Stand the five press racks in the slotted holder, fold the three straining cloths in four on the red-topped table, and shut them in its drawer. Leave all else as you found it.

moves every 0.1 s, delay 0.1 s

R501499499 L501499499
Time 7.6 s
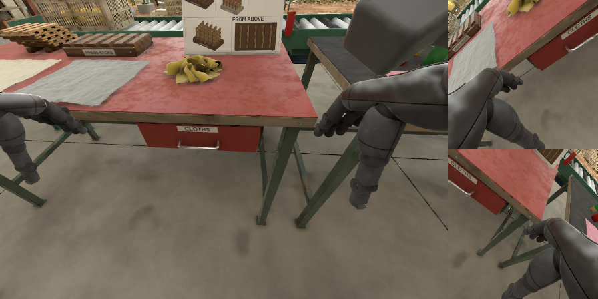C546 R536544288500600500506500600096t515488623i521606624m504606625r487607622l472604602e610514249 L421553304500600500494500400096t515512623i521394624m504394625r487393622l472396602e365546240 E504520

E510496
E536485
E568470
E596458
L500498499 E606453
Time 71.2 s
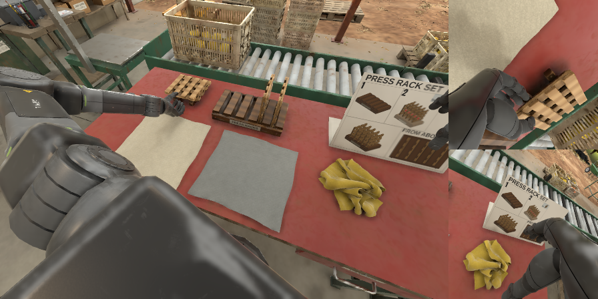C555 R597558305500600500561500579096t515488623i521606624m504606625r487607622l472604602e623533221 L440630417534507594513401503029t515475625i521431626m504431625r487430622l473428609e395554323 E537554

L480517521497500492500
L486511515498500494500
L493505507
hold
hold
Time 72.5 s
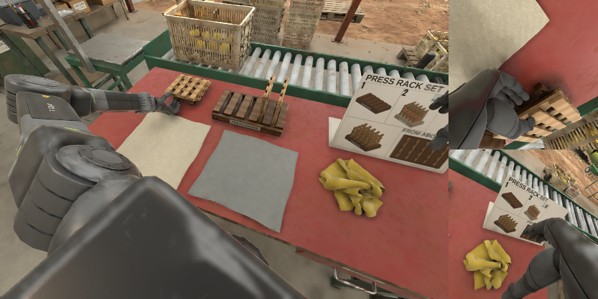C555 R597558305500600500561500579096t515488623i521606624m504606625r487607622l472604602e623533221 L433637426535507593502400507029t515475625i521431626m504431625r487430622l473428609e398560325 E537554

L501499501
L502500504
L504500508500501500500
L505500510
L505500512501501500500
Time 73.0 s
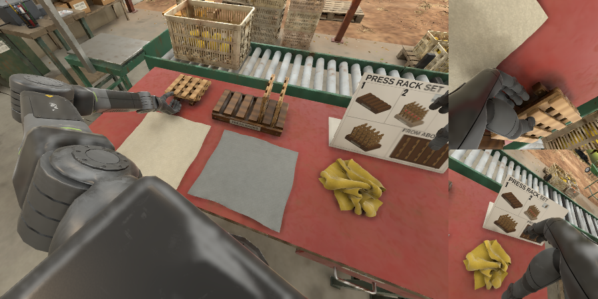C555 R597558305500600500561500579096t515488623i521606624m504606625r487607622l472604602e623533221 L434638427536507593502400507029t515475625i521431626m504431625r487430622l473428609e400561327 E537554

L505500512
L504499510500501500500
L502497507
L501498503
hold
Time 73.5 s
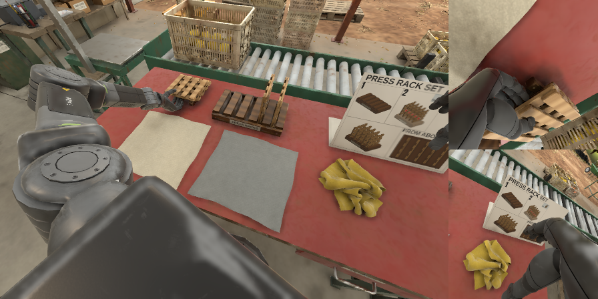C555 R597558305500600500561500579096t515488623i521606624m504606625r487607622l472604602e623533221 L436638433537506593502400506029t515475625i521431626m504431625r487430622l473428609e406559332 E537554

hold
hold
Lt500495500i500506500m500505500r500506500l500505500
hold
Lt500495500i500506500m500505500r500506500l500505500
Lt500495500i500506500m500505500r500506500l500505500
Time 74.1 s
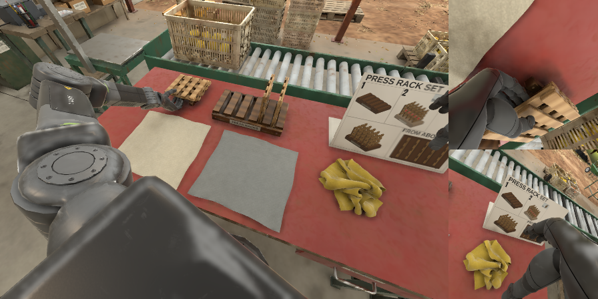C555 R597558305500600500561500579096t515488623i521606624m504606625r487607622l472604602e623533221 L436638434537507593502400506022t515471625i521435626m504434625r487435622l473432609e406559333 E537554

Lt500495500i500506500m500505500r500506500l500505500
Lt500495500i500507500m500505500r500506500l500505500
Lt500500499i500502499m500506499r500501499l500505500
Lt502482494i499510496m500504498r501504499l500507500
Lt504466484i499518492m500507496r501505498l500505500
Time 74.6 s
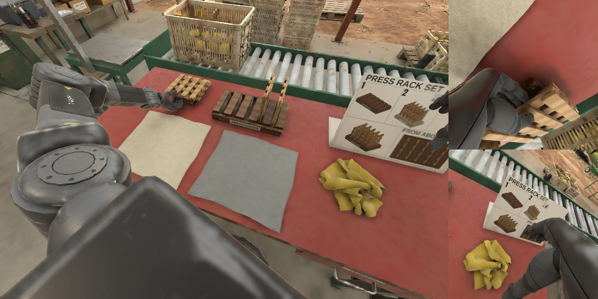C555 R597558305500600500561500579096t515488623i521606624m504606625r487607622l472604602e623533221 L435638434537507593502400507013t515469625i521441626m504440626r487440622l473439609e406559333 E537554

Lt507455474i498524488m500510494r501506498
Lt506456475i498524489r501507497l501503499
Lm501511495
Lt506458476
Li497525488r500507497
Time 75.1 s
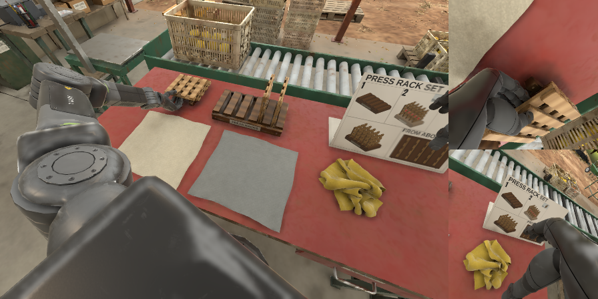C555 R597558305500600500561500579096t515488623i521606624m504606625r487607622l472604602e623533221 L436638434537507593503400506010t515466624i523441626m504441625r488441622l473444609e406559333 E537554

hold
hold
L501496498
L500492497
L500487497
L500484496
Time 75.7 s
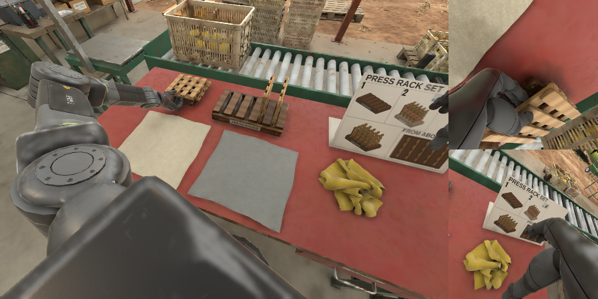C555 R597558305500600500561500579096t515488623i521606624m504606625r487607622l472604602e623533221 L435637433537507593503400507010t516465624i521441626m505441625r487441622l473445609e406558332 E537554

L501482496502500499500
L501483495503500498500
L501484494504500498500
L502484493504500498500
L502485494504500498500
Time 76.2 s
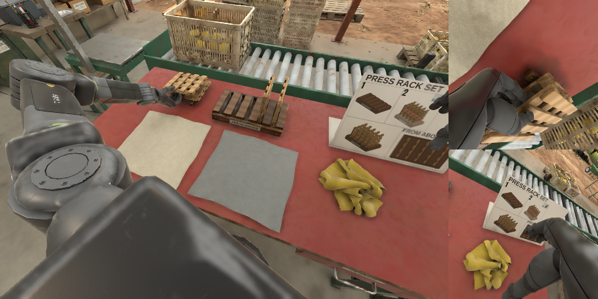C555 R597558305500600500561500579096t515488623i521606624m504606625r487607622l472604602e623533221 L436630431537504593501400504010t516466624i521441626m505441625r487442621l473445608e401555329 E537554

L502488496504500499500
L502492498
Lt504458476r501505498
L500496500501500499500
L500497500
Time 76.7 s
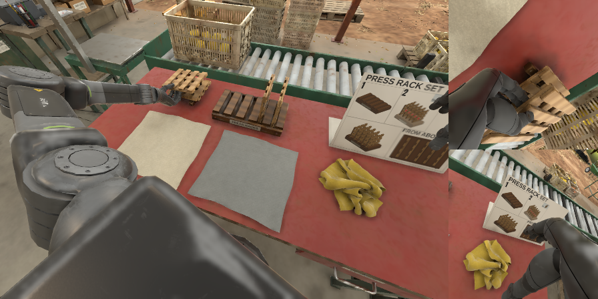C555 R597558305500600500561500579096t515488623i521606624m504606625r487607622l472604602e623533221 L437626430537500593500400500010t516466624i521441626m505441625r487442621l473445608e398556326 E537554

hold
hold
hold
hold
L501496500
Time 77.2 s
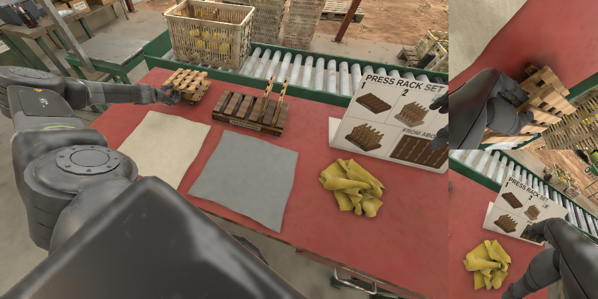C555 R597558305500600500561500579096t515488623i521606624m504606625r487607622l472604602e623533221 L436626430537500593500400500010t516466624i521441626m505441625r488442621l473445608e398556325 E537554

hold
hold
L500497500
hold
Lt503458476r500504499l499499500
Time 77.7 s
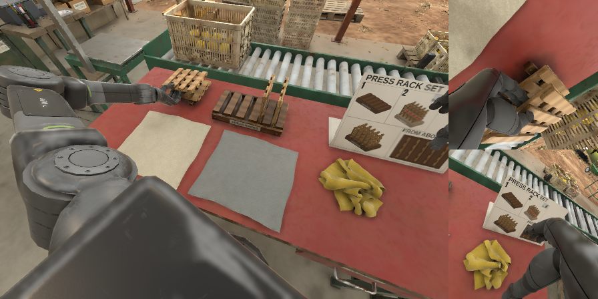C555 R597558305500600500561500579096t515488623i521606624m504606625r487607622l472604602e623533221 L437625430537500593500400500010t516466624i521441626m505441625r488442621l473445608e398556325 E537554

L503494498501500501500
L508486496503500504500
L515475493504500507500r501506498
L522466489506499510500
L527466487507499513500
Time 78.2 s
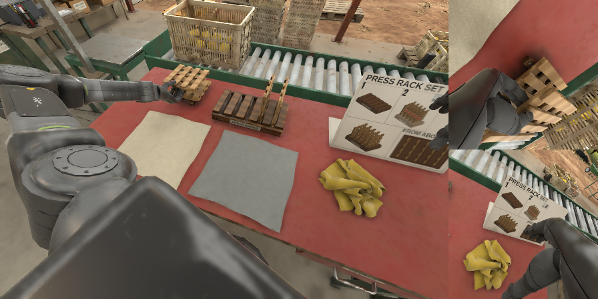C555 R597558305500600500561500579096t515488623i521606624m504606625r487607622l472604602e623533221 L441619428537499593507400497010t515466624i521441626m505441625r487442622l472444608e397554324 E537554

L529470487508499514500
L529477488508499514500
L529482488508498515500
L529485488508498516500
L529486488509498516500
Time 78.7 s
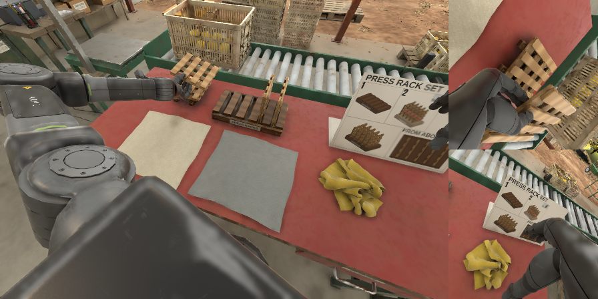C555 R597558305500600500561500579096t515488623i521606624m504606625r487607622l472604602e623533221 L455607422535497594533407485010t515466624i521441626m505441625r487442622l472444608e397553325 E537554

L529487488509499515500
L529489488509499515500
L529490488509498516500
L530491487509498516500
L531492487508498516500
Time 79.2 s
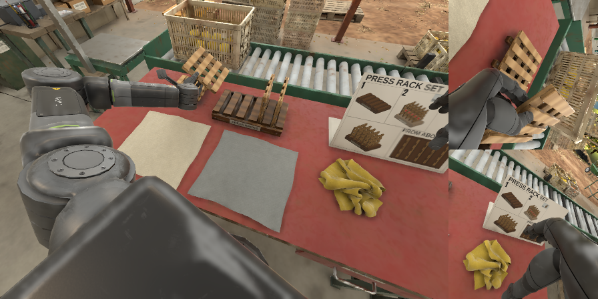C555 R597558305500600500561500579096t515488623i521606624m504606625r487607622l472604602e623533221 L469602416534493594558423473010t515466624i521441626m505441625r488442622l472444609e405559332 E537554

L531494487508498516500
L531496487509499516500
L533497487509499516500t503458476l501501500
L536498486509498515500
L540498485509498515500
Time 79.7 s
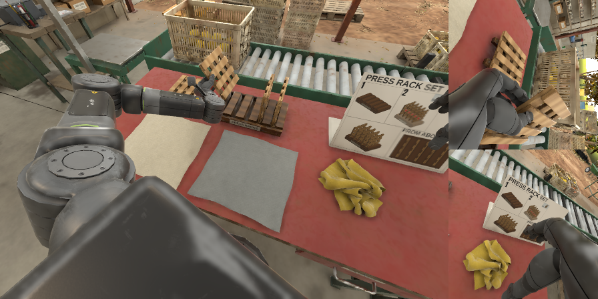C555 R597558305500600500561500579096t515488623i521606624m504606625r487607622l472604602e623533221 L485601410534490593578447466009t515466624i520441626m505441625r488443621l472444609e419568339 E537554

L543499483508499516500
L545498482508499516500
L545499482509498516500
L544499483509498516500
L540500485509499516500
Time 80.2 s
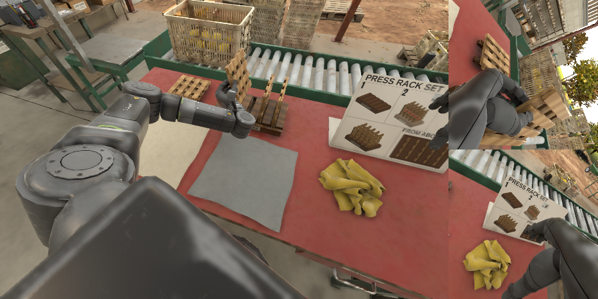C555 R597558305500600500561500579096t515488623i521606624m504606625r487607622l472604602e622533221 L507601402535487593590477463009t515466624i520441626m505441625r488443621l473444609e441577344 E537554

L534499487508499515500
L527503489508499514500
L519510492507499512500
L511518495505499508500
L506523497502499505500
